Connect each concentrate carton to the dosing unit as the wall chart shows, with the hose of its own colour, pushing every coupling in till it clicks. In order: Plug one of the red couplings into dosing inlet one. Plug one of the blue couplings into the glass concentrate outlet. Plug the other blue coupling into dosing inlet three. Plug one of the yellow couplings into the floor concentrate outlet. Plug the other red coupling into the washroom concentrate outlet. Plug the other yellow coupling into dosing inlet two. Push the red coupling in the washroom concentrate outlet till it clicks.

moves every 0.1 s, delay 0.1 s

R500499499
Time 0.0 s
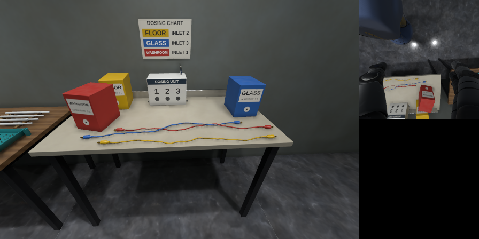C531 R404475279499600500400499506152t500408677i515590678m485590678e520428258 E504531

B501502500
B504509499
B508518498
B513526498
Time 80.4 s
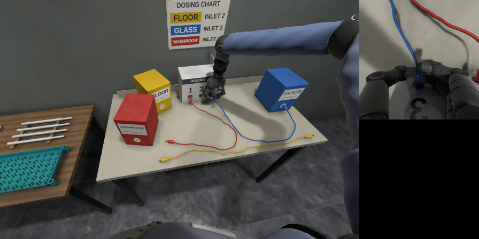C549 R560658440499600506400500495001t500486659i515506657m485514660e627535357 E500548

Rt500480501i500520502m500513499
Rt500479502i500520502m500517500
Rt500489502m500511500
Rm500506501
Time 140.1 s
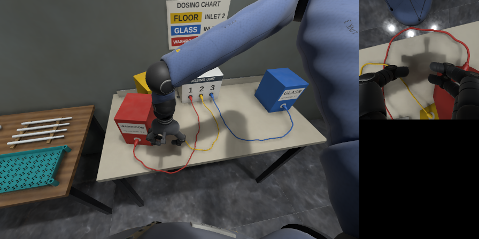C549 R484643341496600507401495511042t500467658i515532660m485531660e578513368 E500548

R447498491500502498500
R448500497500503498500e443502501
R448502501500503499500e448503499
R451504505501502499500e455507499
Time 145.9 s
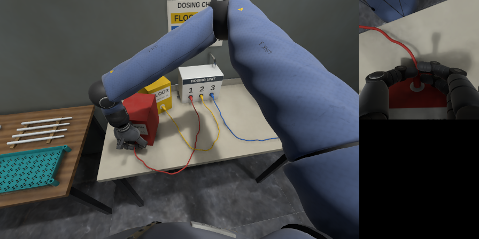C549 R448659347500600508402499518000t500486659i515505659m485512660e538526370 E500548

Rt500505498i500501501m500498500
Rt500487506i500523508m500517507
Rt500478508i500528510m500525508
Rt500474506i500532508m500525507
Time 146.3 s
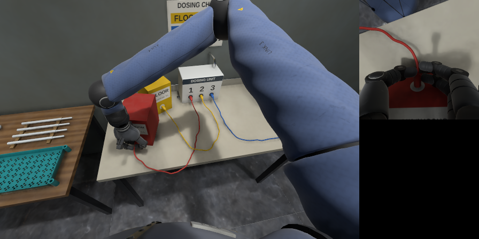C549 R448658347500600508402499518013t500481661i515514664m485519663e538526370 E500548

Rt500480503i500521503m500517504
Rt500491501i500511501m500508502
Rt500498501i500504500m500503501
Rt500501500
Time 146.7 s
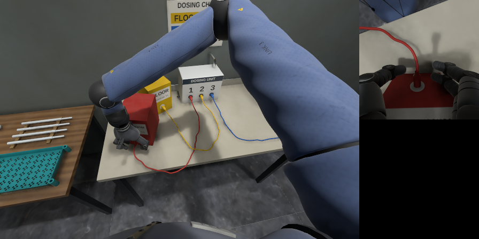C549 R448659347500600508402499518059t500458666i515540669m485540669e538526370 E500548

hold
hold
Rt500499501
R500498499
hold
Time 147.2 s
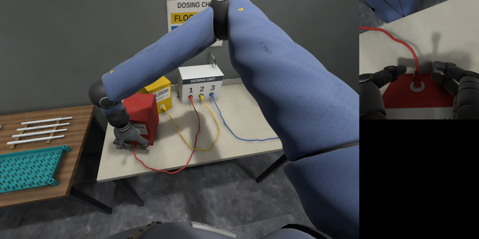C549 R448659347500600508402499518059t500459667i515540669m485541669e538526370 E500548

R499497498
R499492496
R499485493e499488497
R499479489
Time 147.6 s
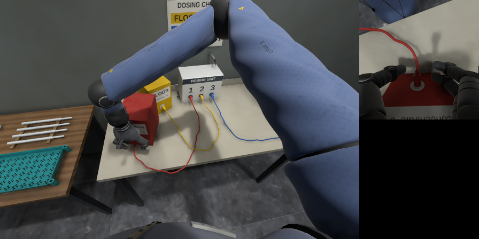C549 R448656346500600508402499518060t500458668i515540669m485541669e538523369 E500548

R500473486
R502466485499498499500
R505461484499497499500
R508456484499496500500e513470493
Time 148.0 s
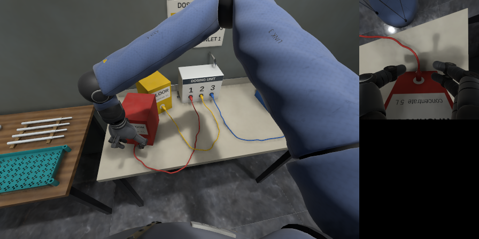C549 R448645341500600508401499517060t500458668i515540669m485541669e539516368 E500548

R508453484498494500500e516467492
R504451484497493499500e513468491
R500452485498493499500e510465488
R498455487498494499500e505453480
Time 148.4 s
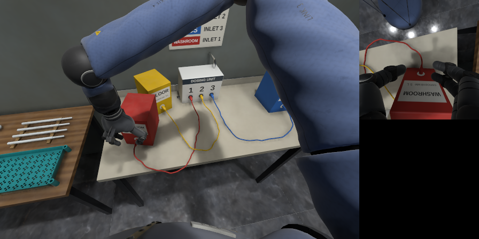C548 R451623334500600506400499508060t500458668i515540669m485541669e545498363 E500548

R498459488498495499500e505456479
R498465492498496499500e507471486
R498474496
R499486499
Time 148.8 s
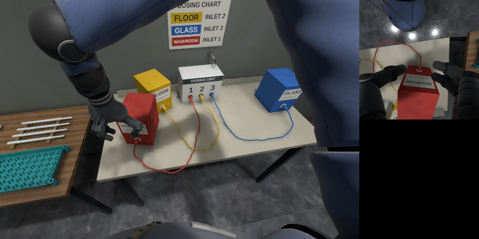C548 R451608330500600504400500501060t500458668i515540669m485541669e547484357 E500548

hold
R499499499500500500500
hold
hold
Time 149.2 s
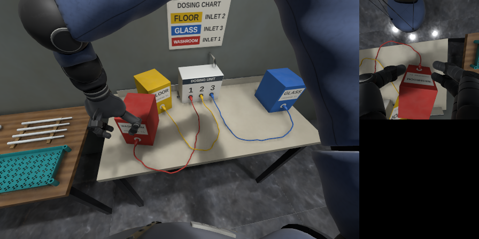C549 R451605329500600504400500501060t500458668i515540669m485541669e548482355 E500548

hold
hold
hold
hold
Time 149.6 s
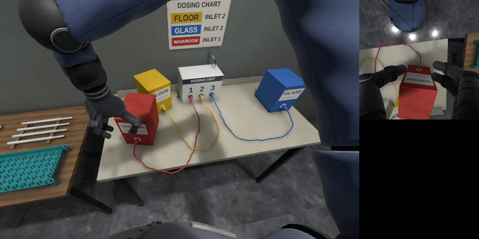C548 R451605329500600504400500501060t500458668i515540669m485541669e548482356 E500548

hold
hold
hold
hold
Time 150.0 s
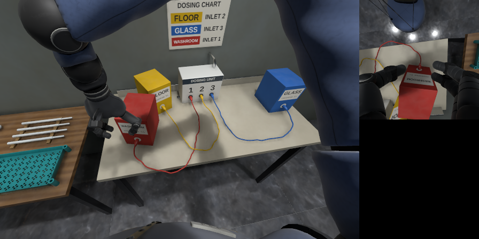C548 R451605329500600504400500501060t500458668i515540669m485541669e548482356 E500548

done
